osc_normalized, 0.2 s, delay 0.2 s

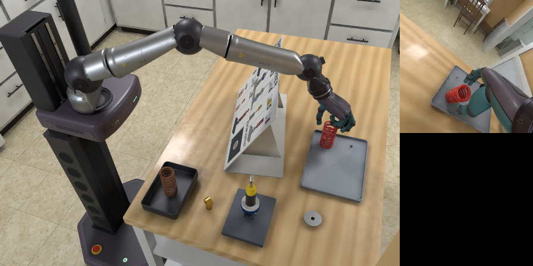R 804 214 104, -6 0 -100, 100 1 -6, 59, tips 15 10 124, 23 84 126, 6 84 125, -10 40 66, -21 39 59. Base. Camera 761 -677 930, -30 63 -71, 93 36 -7

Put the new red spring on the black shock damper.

[-0.004, 0.000, -0.001, 0.000, 0.000, 0.000, -0.25, 0.000, 0.000, 0.000, 0.000, 0.000, 0.000, 0.000, 0.000, 0.000, 0.000, 0.000, 0.000, 0.000, 0.000, 0.000, 0.000, 0.000, 0.000]
